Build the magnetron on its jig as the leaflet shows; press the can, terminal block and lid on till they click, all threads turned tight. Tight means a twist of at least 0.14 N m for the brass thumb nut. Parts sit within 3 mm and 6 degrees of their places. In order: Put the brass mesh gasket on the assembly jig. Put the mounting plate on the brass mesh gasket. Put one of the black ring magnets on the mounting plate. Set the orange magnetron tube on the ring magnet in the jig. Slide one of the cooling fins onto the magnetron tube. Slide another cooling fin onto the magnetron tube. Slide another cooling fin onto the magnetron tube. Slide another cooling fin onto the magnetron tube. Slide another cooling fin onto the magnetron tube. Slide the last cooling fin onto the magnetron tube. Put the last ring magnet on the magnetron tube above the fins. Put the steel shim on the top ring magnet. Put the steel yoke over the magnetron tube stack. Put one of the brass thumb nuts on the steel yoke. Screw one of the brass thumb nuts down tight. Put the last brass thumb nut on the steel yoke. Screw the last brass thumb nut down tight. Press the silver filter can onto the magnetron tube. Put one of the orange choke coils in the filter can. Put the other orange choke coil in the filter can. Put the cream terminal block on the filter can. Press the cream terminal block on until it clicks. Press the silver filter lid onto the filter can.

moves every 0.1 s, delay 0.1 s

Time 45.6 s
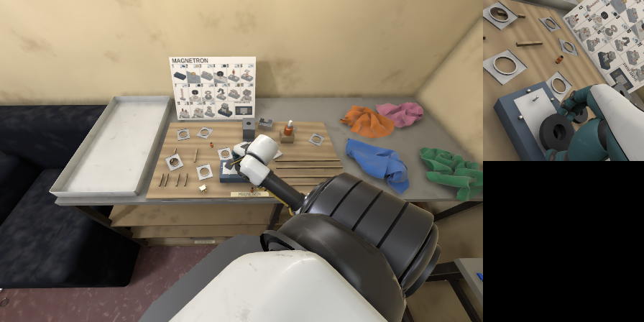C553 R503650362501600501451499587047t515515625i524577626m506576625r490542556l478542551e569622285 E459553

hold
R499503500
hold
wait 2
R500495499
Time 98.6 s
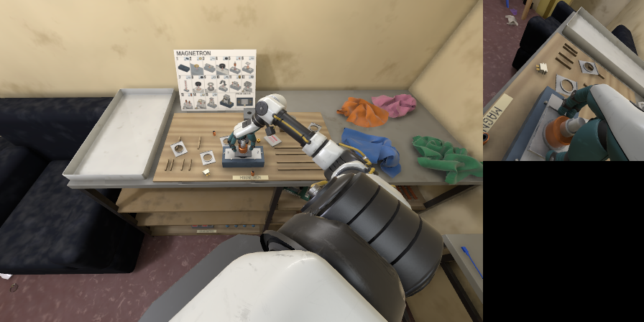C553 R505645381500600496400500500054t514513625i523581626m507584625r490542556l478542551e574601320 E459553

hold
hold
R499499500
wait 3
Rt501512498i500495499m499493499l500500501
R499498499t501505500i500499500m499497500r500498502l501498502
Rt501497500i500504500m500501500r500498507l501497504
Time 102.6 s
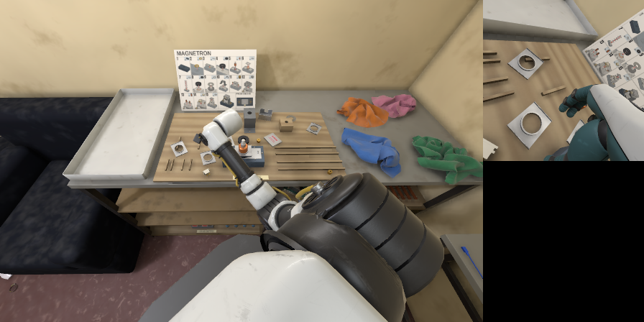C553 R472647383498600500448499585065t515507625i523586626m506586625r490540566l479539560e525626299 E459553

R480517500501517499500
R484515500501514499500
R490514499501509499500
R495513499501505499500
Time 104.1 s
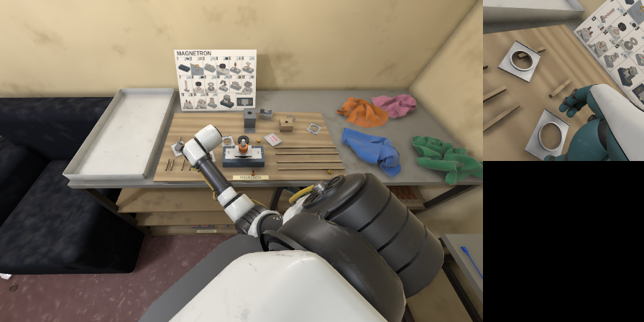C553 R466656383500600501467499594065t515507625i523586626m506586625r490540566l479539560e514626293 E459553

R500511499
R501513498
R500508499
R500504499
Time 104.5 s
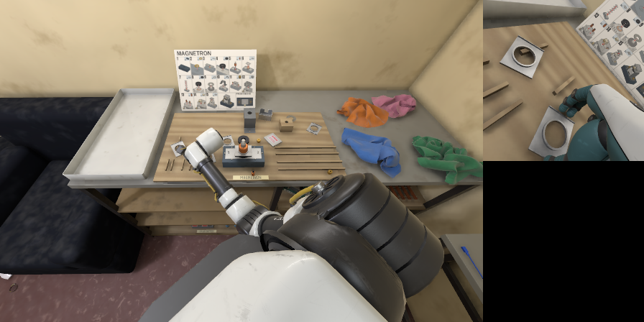C553 R466661383499600501467499594065t515507625i523586626m506586625r490540566l479539560e515626292 E459553

hold
Rt500501500
hold
Ri501500500
Rt500505500i500498500m500497500r500500499l500500499
Rt500508500i500497500m500496500r500500498l500500498
R500498499r500500497l500500497
R500496499t500507500i500496500m500496500r500500497
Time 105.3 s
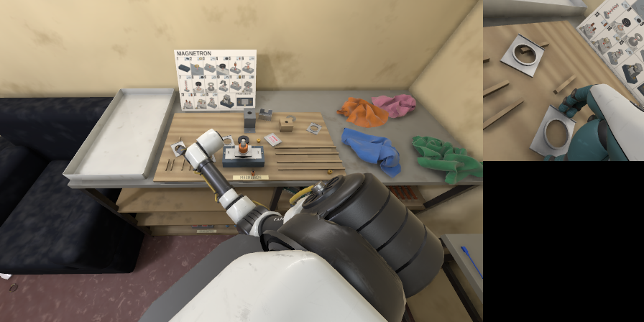C553 R466661384499600501467498594062t515509624i524585626m506585625r490540565l478539559e515627293 E459553

R500492499t500508500i500496500m500495500r500500497l501500498
R499485499t500507499i500496499m500495499r500500497l501501498
R499474499t500507499i500497500m500495499l501501498
R500461499500499500500t501508499i500497500m500494499r500501498l500500498
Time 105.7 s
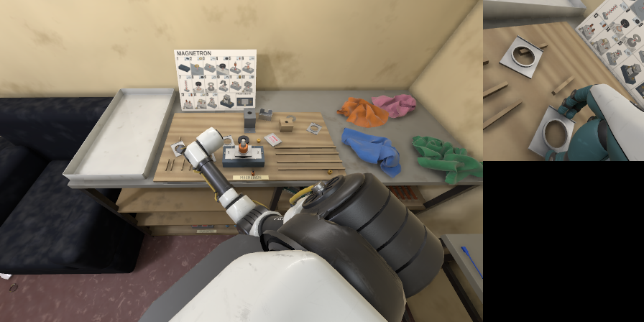C553 R466657383499600501467499594054t515514624i523580625m506584626r490540561l479540556e514626293 E459553

R505454498500495500500t501509499r500501498l500500498
R512455498500489500500t501510499i500498500m500492499r500501498l500500498
R519463498500483500500t501511499i500498500r500501498l500501498
R522474498500480500500r499501498l500501498
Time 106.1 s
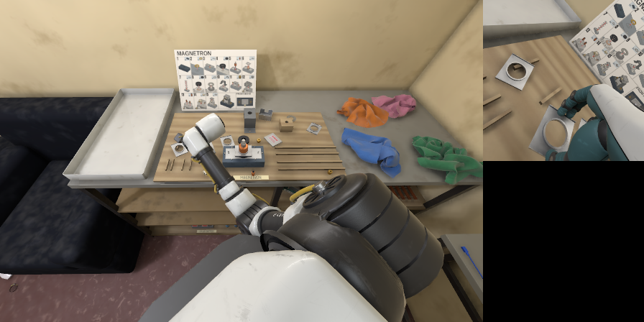C553 R469641383499600501458498591052t515514624i524578625m507585626r490541559l479540553e519625299 E459553

R523482498500480500500r499501498
R522486498500480500500
R522485498500479500500r500501498l500501499
R522486498500479500500
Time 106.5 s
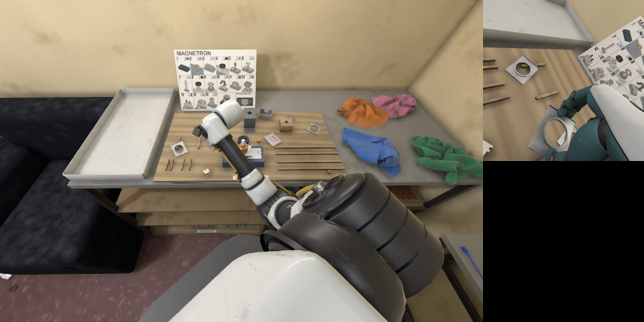C553 R477634383499600501435498576051t515515624i523577625m507585626r490542557l478541552e536623307 E459553

R522485498499480500500
R522485497499480500500
R522485497500480500500
R522486498500480501500
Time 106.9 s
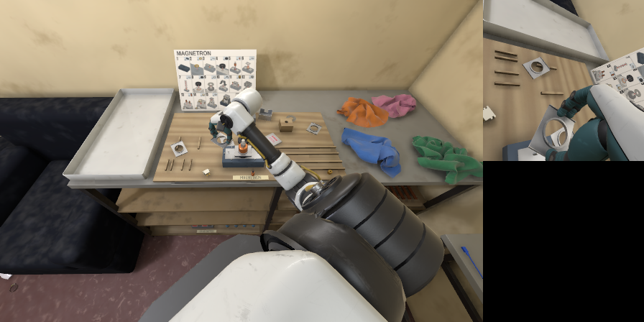C553 R486629382499600501416499554051t515515624i523577625m507585626r490542556l478542551e558613316 E459553

R522485498499480501500
R522485498499480500500
R522485498500479500500
R521486498500479500500
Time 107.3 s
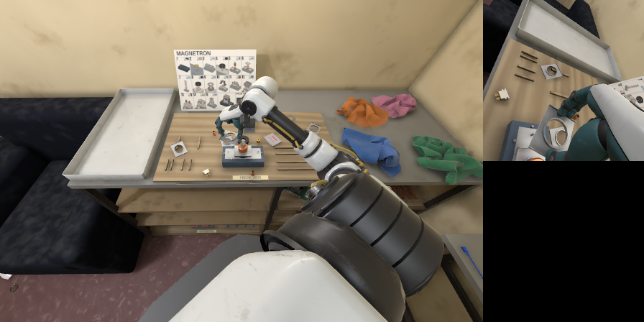C553 R495624382499600501404499529051t515515624i523577625m507585626r490542556l478542551e575596323 E459553

R520493499499481501500
R518508499499482501500
R514521499500486500500
R508529498500492500500
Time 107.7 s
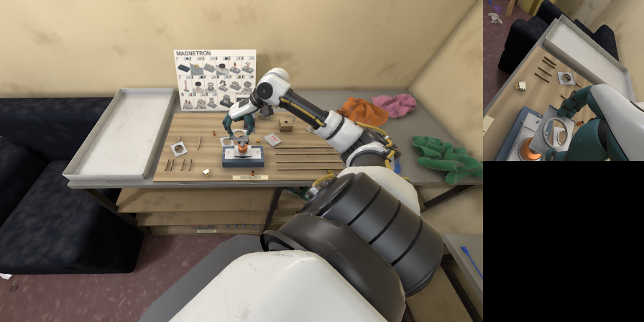C553 R503624381498600500400498503051t515515624i523577625m507585626r490542556l478542551e582587325 E459553

R502529498
R500524499
R499514499
hold
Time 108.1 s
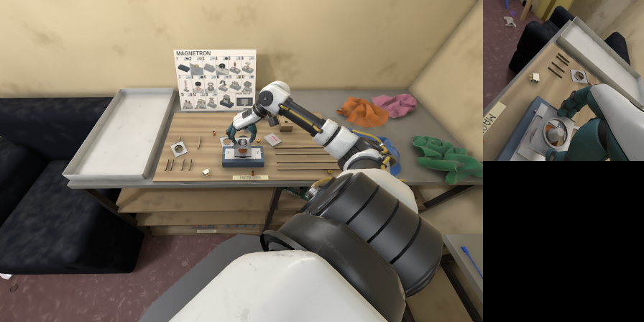C553 R505635381498600500400498499051t515515624i523577625m507585626r490542556l478542551e579593322 E459553

R499500499
hold
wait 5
R499499500
R499499500499499499500
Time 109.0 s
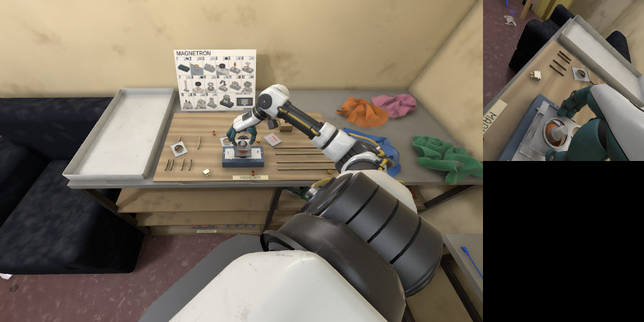C553 R505636381498600500400498499051t515515624i523577625m507585626r490542556l478542551e579593322 E459553

hold
R500499500
R500499500499500500500
R500499499498500500500
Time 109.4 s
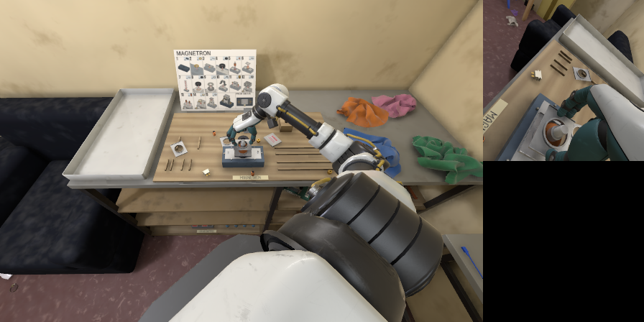C553 R505636382499600498400499498051t515515624i523577625m507585626r490542556l478542551e578594323 E459553

R500499499
R500501499
R499503499
R499505499
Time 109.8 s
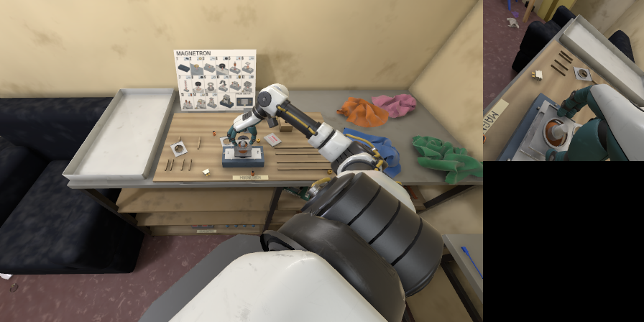C553 R505637382499600497400499498051t515515624i523577625m507585626r490542556l478542551e577595323 E459553

R499508499
R500511499
R499514499
R499513499
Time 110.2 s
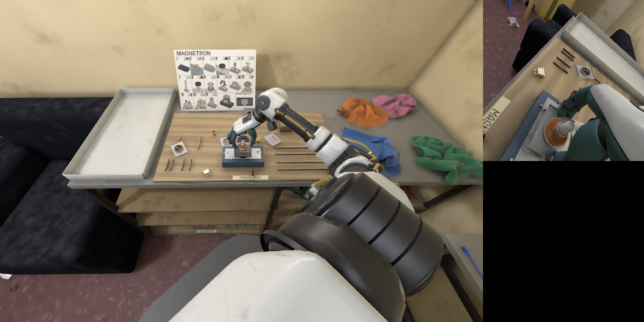C553 R505642382499600497400499498051t515515624i523577625m507585626r490542556l478542551e575598321 E459553

R499507499
R499502499
hold
hold
Rt500509499i500501500m500492498r500500501
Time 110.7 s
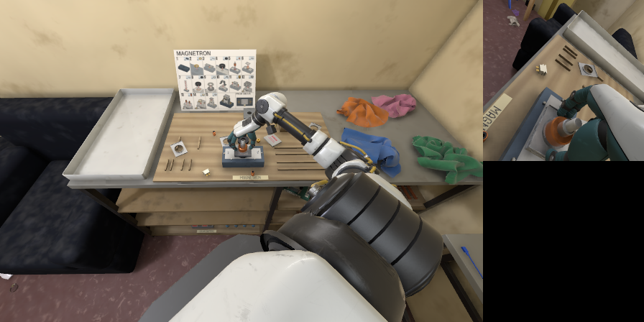C553 R505644382499600497400499498051t516515624i523577625m507585626r490542556l478542551e574600321 E459553

Rt500502500i500504500m500496499r500500503l501498503
Rt500495500i500508500m500500499r500498508l501498506
R500498499t500493500i500508500m500501500l501498507
Rt499492500i500506500m500502500r500499503l500499505
Ri500505500r500500502l500499503
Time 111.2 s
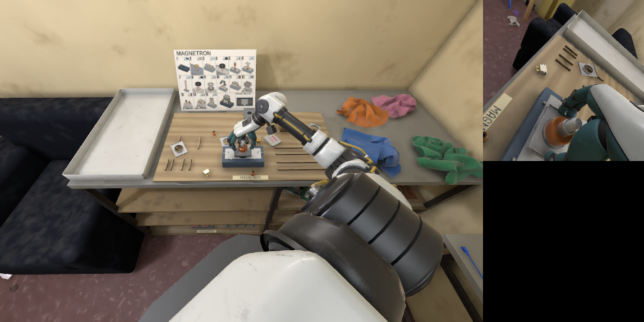C553 R505644382499600497400499498062t515509624i524585625m507586625r490541563l479540558e575599321 E459553

Rt500498500i500502500r500500502
hold
Rr500500502
R499498499
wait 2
R499495499
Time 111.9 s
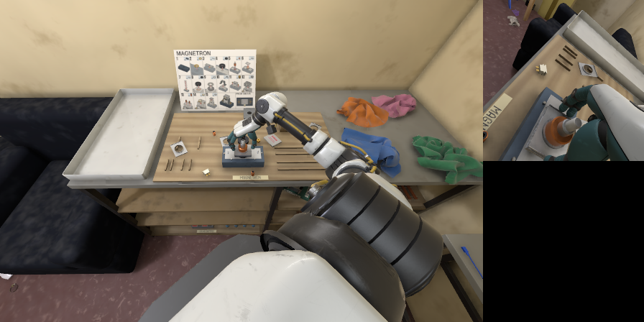C553 R505644382499600497400499498065t515507624i523587625m507586625r490540566l479539559e574599321 E459553

R499491499
R499483499
R500474499
R500460500
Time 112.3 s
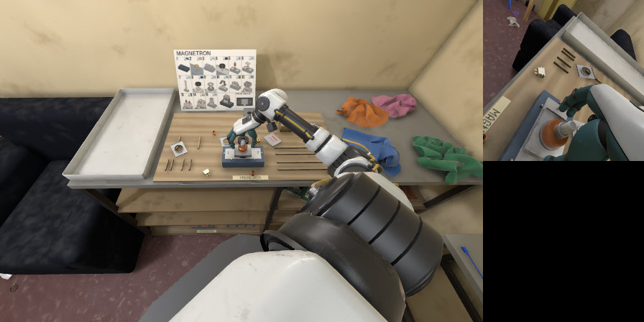C553 R505638382499600497400499498065t515507624i523587625m507586625r490540566l479539559e577596322 E459553

R497450500500501500500
R485451501500505501500
R472461503500511502500
R459484506500516502500
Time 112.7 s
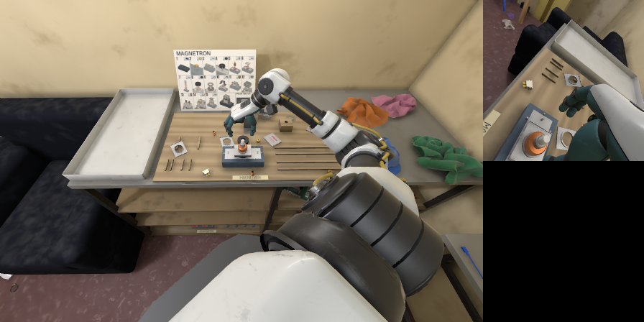C553 R500621383498600498400498505065t515507624i523587625m507586625r490540566l479539559e576590327 E459553

R451506508501519503500
R447520508501521503500
R448525508502521503500
R448526507502521503500
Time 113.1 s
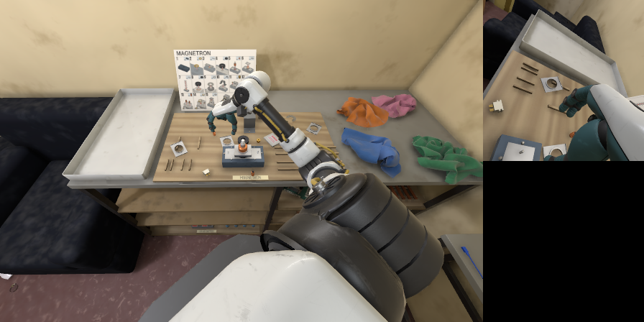C553 R481626386493600499405494532065t515507624i523587625m507586625r490540566l479539559e551610322 E459553

R449526507503521502500
R448526507503522502500
R448527507503521502500
R448527507503521502500
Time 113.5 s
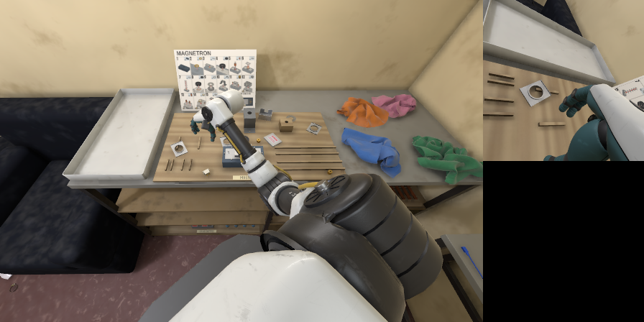C553 R460636390490599504419489557065t515507624i523587625m507586625r490540566l479539559e523619312 E459553

R449527507504521502500
R450526506504521501500
R452525505504519501500
R458522504504517501500
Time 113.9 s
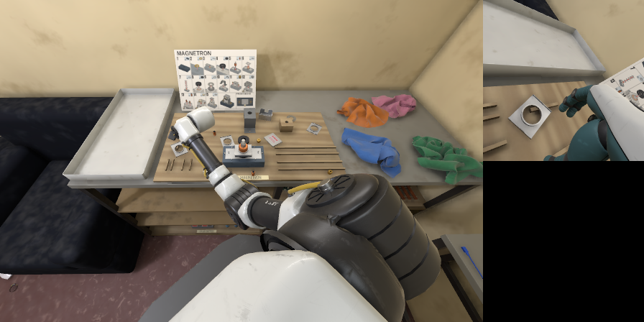C553 R441646394490599510438485577065t515507624i523587625m507587625r490540566l479539559e502617304 E459553

R466519503503514501500
R478517502503509500500
R489515500502504500500
R497510499
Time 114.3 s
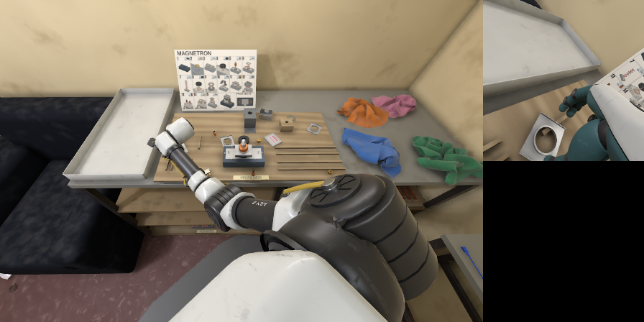C553 R431654395491598515449483584065t515507624i523587625m507587625r490540566l479539559e494613302 E459553

hold
hold
hold
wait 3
R501499498
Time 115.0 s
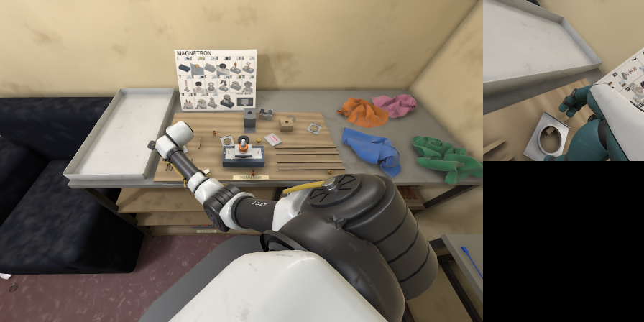C553 R431655395490598515449482584065t515507624i523587625m507587625r490540566l479539559e494613302 E459553

hold
hold
hold
R500504499
R501509498
